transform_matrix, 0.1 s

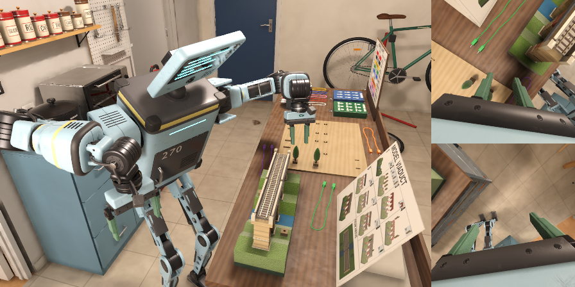R 411 -369 216, 0 0 -100, 0 -100 0, 110. L 418 352 178, 20 -15 -97, -62 -79 0, 43. Base. Camera 1030 -618 788, -66 57 -48, 67 74 -5
right matrix: 1.000 -0.001 -0.002 0.411 -0.001 -1.000 0.003 -0.369 -0.002 -0.003 -1.000 0.216; gripper: 0.110
left matrix: 0.763 -0.616 0.197 0.418 -0.597 -0.788 -0.151 0.352 0.248 -0.002 -0.969 0.178; gripper: 0.043
base: 0.000 0.000 0.000

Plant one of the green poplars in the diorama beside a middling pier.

right matrix: 1.000 -0.001 -0.002 0.411 -0.001 -1.000 0.002 -0.369 -0.002 -0.002 -1.000 0.216
left matrix: 0.770 -0.575 0.279 0.385 -0.540 -0.819 -0.195 0.387 0.340 -0.001 -0.940 0.156
